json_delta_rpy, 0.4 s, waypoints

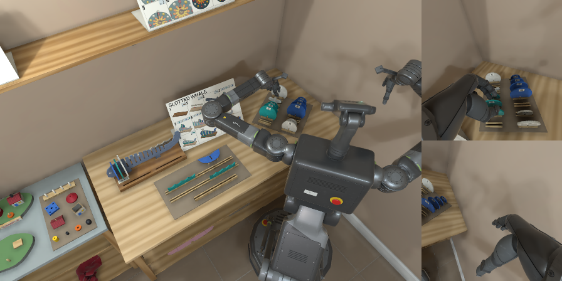R 408 -156 457, 0 0 -100, 100 0 0, 96, tips 15 -12 123, 21 106 124, 4 106 125, -13 107 122, -28 104 102. L 479 312 255, 9 -39 -92, -97 -23 0, 20, tips 15 -29 124, 24 -64 126, 6 -64 125, -10 -41 66, -22 -40 59. Base. Camera -738 172 1360, 56 26 -79, 37 -93 -4

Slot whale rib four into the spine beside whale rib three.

{"right": {"position": {"x": 0.8, "y": -0.7, "z": -0.4}, "rotation": {"roll": 0.1, "pitch": 0.1, "yaw": 0.0}, "thumb": {"thumb_x": -0.1, "thumb_y": 0.0, "thumb_z": 0.0}}, "left": {"position": {"x": 88.0, "y": -82.0, "z": -41.0}, "rotation": {"roll": 0.0, "pitch": -0.4, "yaw": -16.5}, "thumb": {"thumb_x": 0.0, "thumb_y": 0.8, "thumb_z": 0.2}, "middle": {"middle_x": -0.1, "middle_y": -0.3, "middle_z": 0.2}, "ring": {"ring_x": 0.0, "ring_y": 0.0, "ring_z": 0.1}, "little": {"little_x": 0.3, "little_y": 0.1, "little_z": -0.6}}, "base": {"forward": 0.0, "left": -0.1, "turn_left": 0.0}}
